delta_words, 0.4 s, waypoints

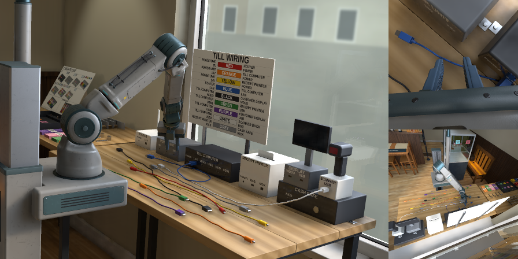R -54 514 2191, 6 88 47, 99 -2 -10, 31. Base. Camera 1410, 1 19 98, 100 -7 0

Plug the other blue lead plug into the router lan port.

R left 41 down 2 away 33 ccw 26 tipright 1 B500500500
